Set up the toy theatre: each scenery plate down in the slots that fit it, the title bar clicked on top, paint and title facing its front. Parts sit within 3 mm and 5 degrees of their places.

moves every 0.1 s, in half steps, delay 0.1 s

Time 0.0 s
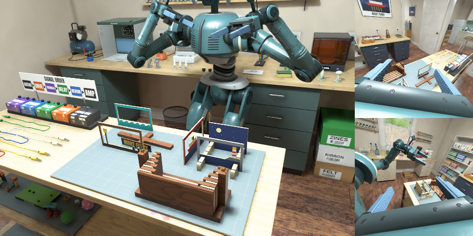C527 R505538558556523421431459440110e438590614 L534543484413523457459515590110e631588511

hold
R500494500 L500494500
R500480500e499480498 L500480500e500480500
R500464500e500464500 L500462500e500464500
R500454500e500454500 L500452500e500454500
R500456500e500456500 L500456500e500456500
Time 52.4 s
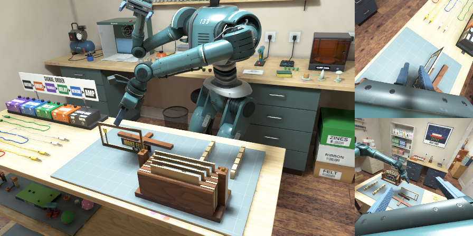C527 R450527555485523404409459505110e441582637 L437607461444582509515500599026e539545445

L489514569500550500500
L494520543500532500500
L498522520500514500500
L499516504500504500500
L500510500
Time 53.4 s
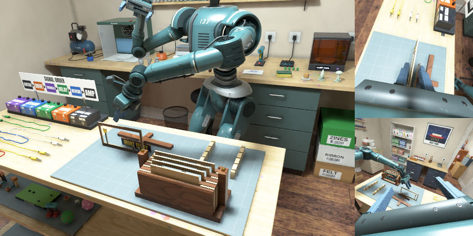C527 R450527555485523404409459505110e441582637 L434612474449582526545500589026e534550447

L486540509
L489546506e482518508
L495546506e489514506
L497536503
L499522501
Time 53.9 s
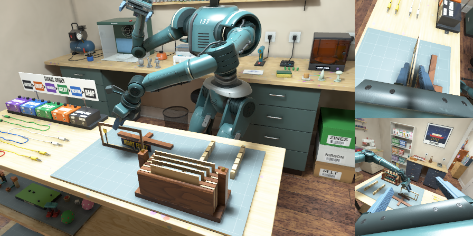C527 R450527555485523404409459505110e441582637 L432623476449582526545500589026e530554449

L499510499
hold
hold
hold
L500500500501500501474
hold
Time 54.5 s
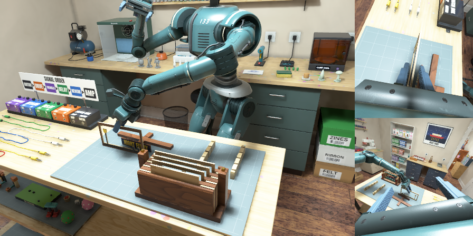C527 R450527555485523404409459505110e441582637 L432624475449582526545500589026e530555449

L501500499500500500500
L500500500
hold
hold
L500494500
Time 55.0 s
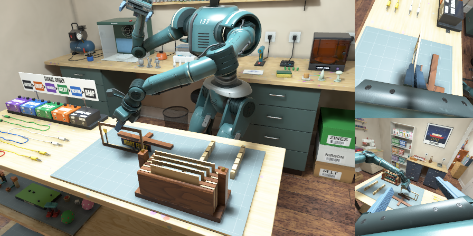C527 R450527555485523404409459505110e441582637 L432624475449582526545500589003e530555449

L500480500
L500456500
L500432500
L503414497500494500500
L508404488500486500500
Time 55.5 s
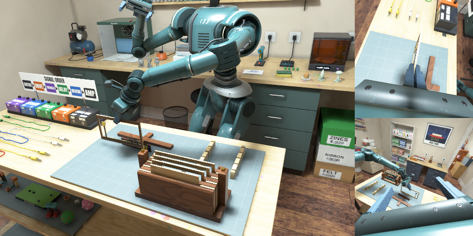C527 R450527555485523404409459505110e441582637 L432611475448582525543500590003e532549448

L516402477500472500500
L526402465500456500500e542432492
L534406456500444500500e549434493
L537412453500440500500e545442498
L540432453500438500500e538458499
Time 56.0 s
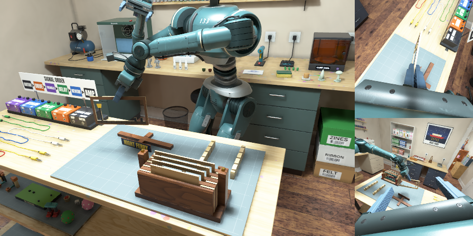C527 R450527555485523404409459505110e441582637 L439587466442582503505500600003e543534446

L541456451500436500500
L541478451500436500500
L543492452500436500500
L544498454500438500500
L546500452500438500500
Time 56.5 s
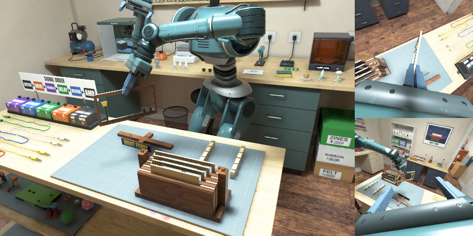C527 R450527555485523404409459505110e441582637 L450580454450582472451500587003e549529446

L546500452500438500500e502486504
L546500455500436500500
L547500456500436500500
L547500456500438500500
L549502458500438500500
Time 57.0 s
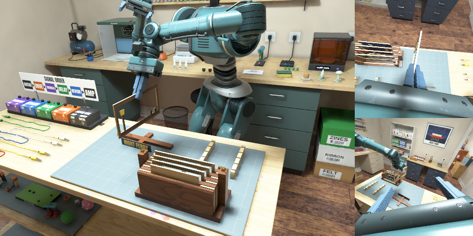C527 R450527555485523404409459505110e441582637 L463580441472582450412499547003e549527446

L549502458501438499500
L550500459501438499500e488492505
L550498459499438499500
L550498462497438500500
L549502463500438500500
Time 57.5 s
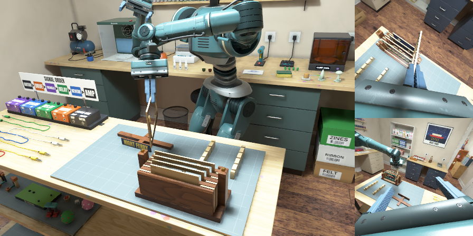C527 R450527555485523404409459505110e441582637 L476580431504582443400500493003e546526447

L549500463500438500500
L549498463500438500500
L548500465499438499500
L549500466500438500500e490502502
L546500466500440500500
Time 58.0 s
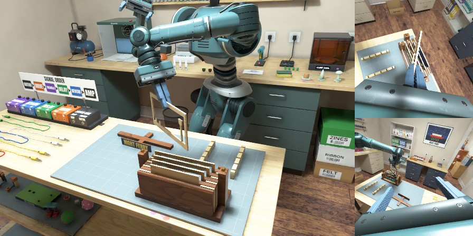C527 R450527555485523404409459505110e441582637 L488581421535582454420500440003e544528447

L545498468500440500500
L541506472499444499500
L534516477499454499500
L523524486499470499500
L512524492500486500500
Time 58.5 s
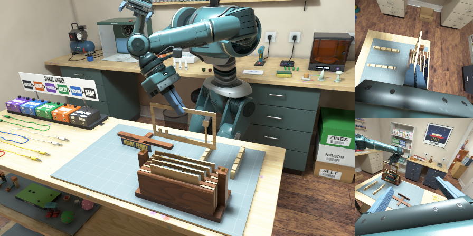C527 R450527555485523404409459505110e441582637 L498583414551582474454500411003e542531447

L504518498
L500512500
hold
hold
hold
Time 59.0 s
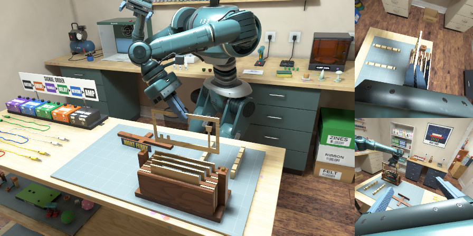C527 R450527555485523404409459505110e441582637 L498586414551582475455500411003e542532446

L501510499499500501500
L501524499500498503500
L501538499
L501544499
L501542499
L500534500
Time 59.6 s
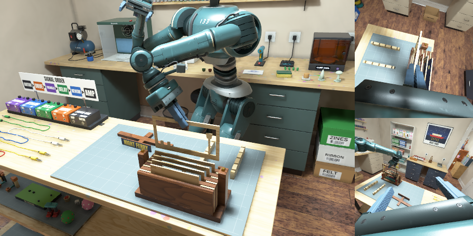C527 R450527555485523404409459505110e441582637 L499594414551582475456500410003e542536446

L499528501
L499524501
L500528500
L500534500
L499548499
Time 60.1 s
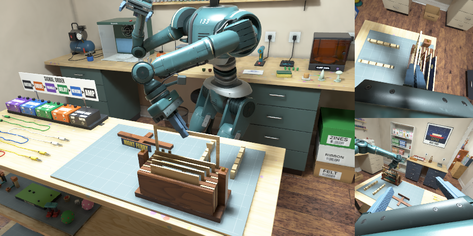C527 R450527555485523404409459505110e441582637 L499602414551583475456500410003e541539445

L499558501
L499562501e487520502
L499558501
L497546500
L497532500
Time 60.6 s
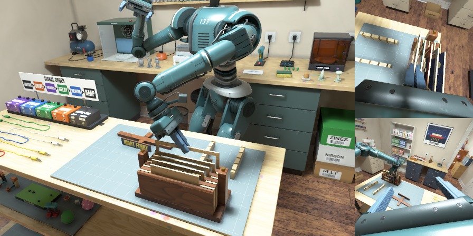C527 R450527555485523404409459505110e441582637 L499617414551582475456500410003e538545446

L497518500
L499512501
hold
hold
hold
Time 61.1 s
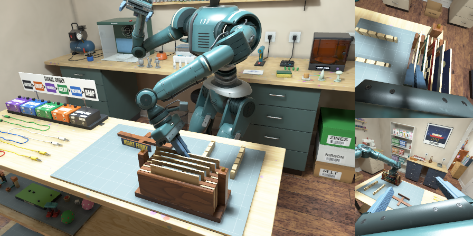C527 R450527555485523404409459505110e441582637 L499620414551583475456500410003e538546446

L497502500500502500510
L497500500
hold
L500498500
hold
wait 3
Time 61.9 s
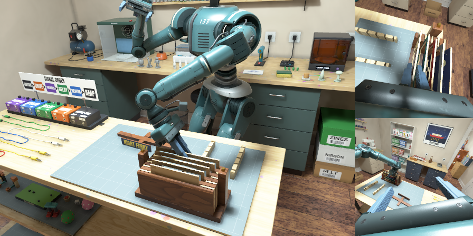C527 R450527555485523404409459505110e441582637 L498620414550583475455500410013e538546446

L497490500
L496478502
L493460505
L490450505
L489450503500508500500
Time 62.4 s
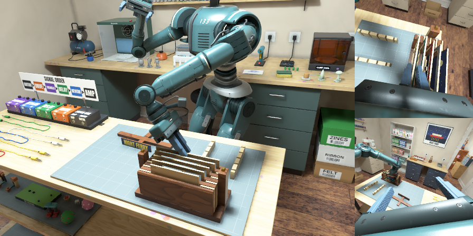C527 R450527555485523404409459505110e441582637 L497614414550583475455500410013e538543446

L490462502501518499539
L493478499501536499500
L494494495500550500500
L495500493500558500500
L494500495500562500500
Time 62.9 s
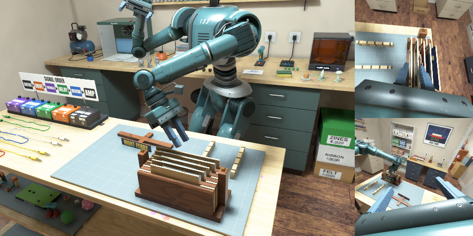C527 R450527555485523404409459505110e441582637 L495608414541583461432500427037e545539444

L493502496500564500500
L491502498500564500500
L489500503501562499500
L484500512501562499500
L478500531500562500500
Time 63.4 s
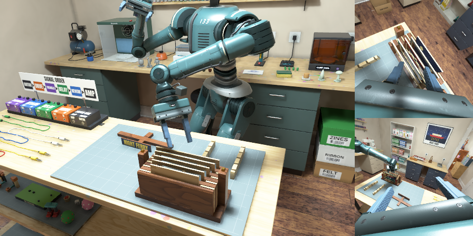C527 R450527555485523404409459505110e441582637 L493607414514583445403500476052e557539442

L471500547500562500500
L466500558500562500500
L462500563501562501500
L464500564501564501500
L465500566500564500500
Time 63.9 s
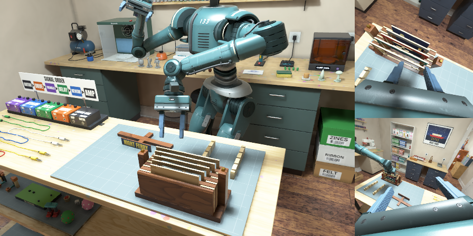C527 R450527555485523404409459505110e441582637 L484607428482582446405500532052e566541442

L467502567500562500500e523518499
L465502568501562501500e516514501
L468502568501562501500
L467500570500564500500
L470500570500564500500
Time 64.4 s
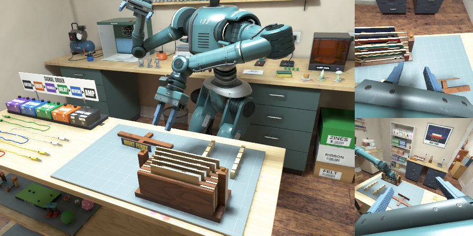C527 R450527555485523404409459505110e441582637 L476607445455582465438500578052e569543442

L468500571500564500500
L471504571501562499500
L471512571501564499500e483492498
L473530572501564501500e472496499
L473550572501564501500
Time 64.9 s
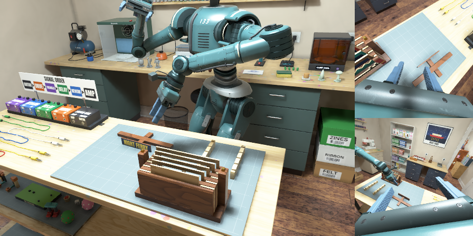C527 R450527555485523404409459505110e441582637 L468609464443582495491500600052e566542442

L475572572500562500500e452524497
L478580569500562500500
L482584562500556500500
L486576549500544500500
L492558530500528500500
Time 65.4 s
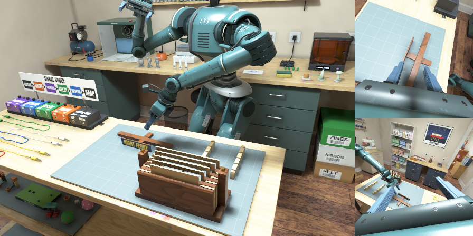C527 R450527555485523404409459505110e441582637 L462628482448582524542500591052e550549442

L496534513
L500516503500504503500
L500508500
L500504500
hold
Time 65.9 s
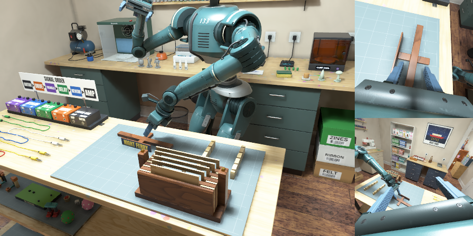C527 R450527555485523404409459505110e441582637 L462635484450582529550500586052e548551443

hold
hold
L494510503
L489522506499500499500
L488536508
L489542506e472514507
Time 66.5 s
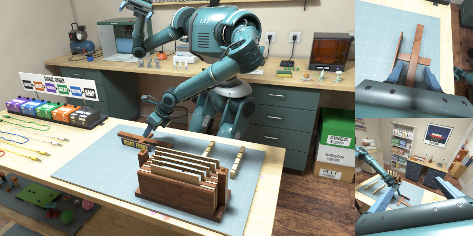C527 R450527555485523404409459505110e441582637 L460638485450582529550500586052e544553444

L494540503
L499532501500498500500
L500520500
L500510500
hold
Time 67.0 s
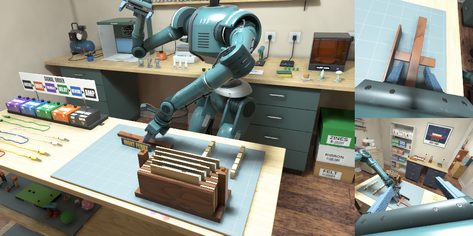C527 R450527555485523404409459505110e441582637 L459646486450582528549500587052e541557445

hold
hold
L500500500500500500460
L500500500500500500460
L500500500500500500460
L500500500500500500460
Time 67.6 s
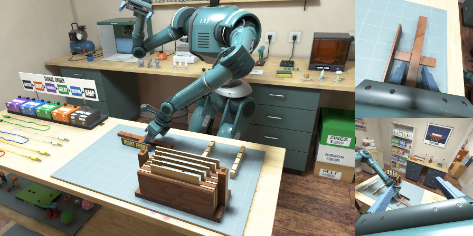C527 R450527555485523404409459505110e441582637 L459647486450582528549500587033e541557445

L500500500500500500467
hold
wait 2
L500492500
L500478500
L499452499
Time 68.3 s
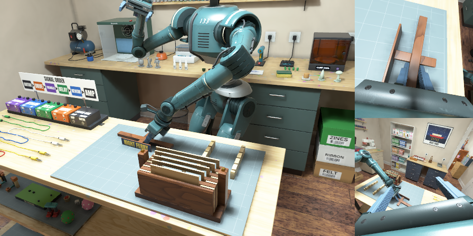C527 R450527555485523404409459505110e441582637 L459646486450582528549500587026e541556445

L500426494500496500500
Re500500500 L501406484500484500500e536454490
L506400470500468500500e545456492
L508398456500452500500e556460491
L510398444500442500500
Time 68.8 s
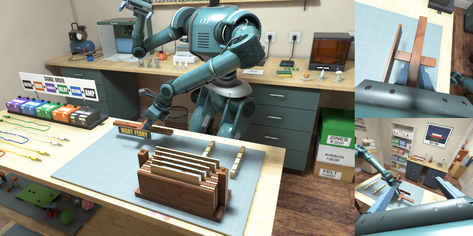C527 R450527555485523404409459505110e441582637 L460625482447582520535500594026e552546442

L512402438500436500500
L514414437500434500500
L514434437499434501500
L515462438499436501500e507490501
L517486440500436500500e497492500
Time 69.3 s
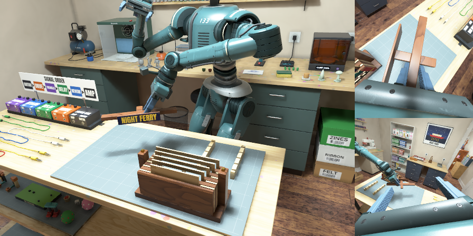C527 R450527555485523404409459505110e441582637 L463603466444582487478500598026e560541442

L518496438500434500500e489494501
L519500440500434500500e483498501
L521500441499434501500e476496503
L521500441499436501500e476494503
L522500442499436501500
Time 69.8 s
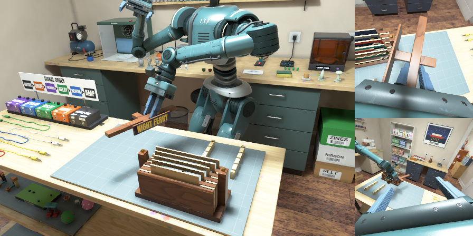C527 R450527555485523404409459505110e441582637 L468602450461582458427500569026e556540442

L524502444500436500500
L524500444500436500500
L524500444500434500500
L524500446499434499500
L524500449499436499500e468498506
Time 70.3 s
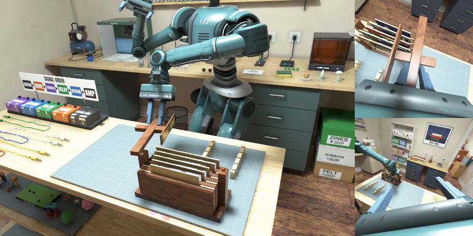C527 R450527555485523404409459505110e441582637 L474602435491582444401500516026e548541443

L524498449499436501500e469494507
L524500449499436501500
L524500449499436499500
L523500451499436499500
L523500453499436501500
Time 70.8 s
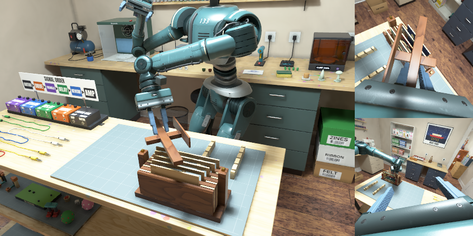C527 R450527555485523404409459505110e441582637 L481603421524582448409501459026e540541446

L522500455499438501500
L523498453499436499500
L519504458499442499500
L515514465499452501500
L510522477499466501500
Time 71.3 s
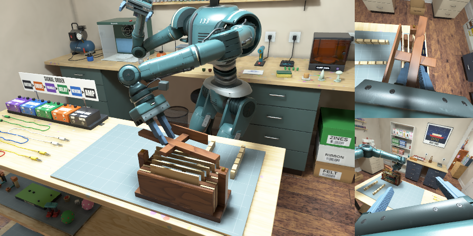C527 R450527555485523404409459505110e441582637 L486603410548582469445501417026e529546449

L505526488499482499500
L501520496
L501512499
hold
L500502500500500500500
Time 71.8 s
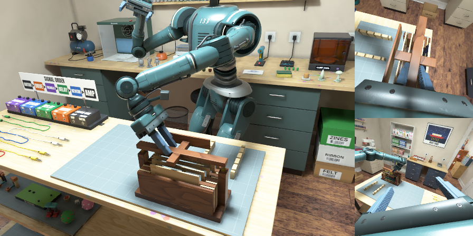C527 R450527555485523404409459505110e441582637 L487609407551582474455500411026e527549450

L500500500
hold
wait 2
L501502499501498501500
L503506497503496503500
L503506497
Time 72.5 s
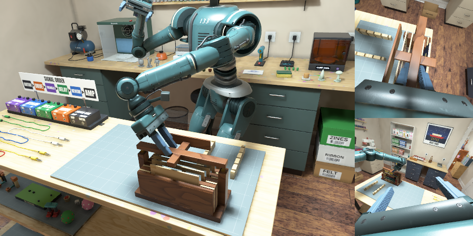C527 R450527555485523404409459505110e441582637 L487609407551583476456501410026e527549450

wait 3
L500500500
hold
L500502500499500501500
L500504503
L500506503
L500508500
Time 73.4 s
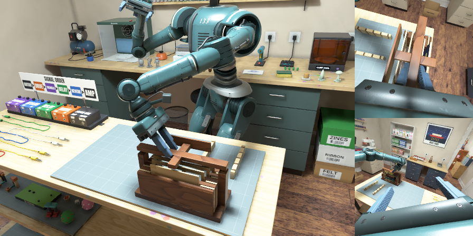C527 R450527555485523404409459505110e441582637 L487610407550583476456500410026e527550450

L499508499
L500508500
L500508500
L500506500
L500504500
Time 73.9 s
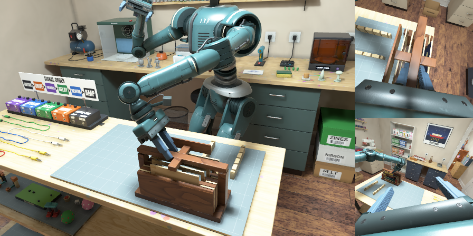C527 R450527555485523404409459505110e441582637 L487612407550583476456500410026e527551450

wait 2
L500506500
L500508500
L500512500
L500516500
L500518500
L500520500
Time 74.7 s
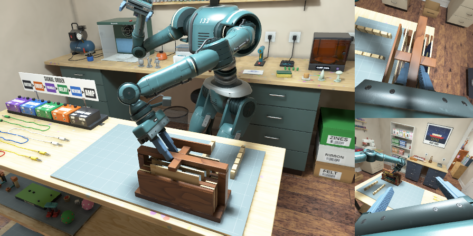C527 R450527556485523404409459505110e441582637 L487613407551583475456500410026e526551451

L500520500
hold
hold
L500512500
L500506500
L500500500
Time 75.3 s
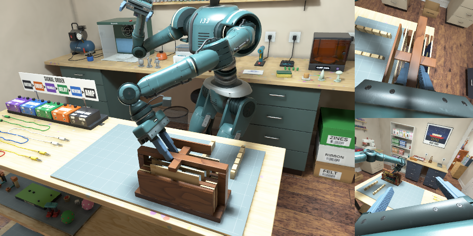C527 R450527555485523404409459505110e441582637 L487613407550583475457500410026e527551450

L500496500
L500494500
hold
hold
L499496501500500500515
L499498501
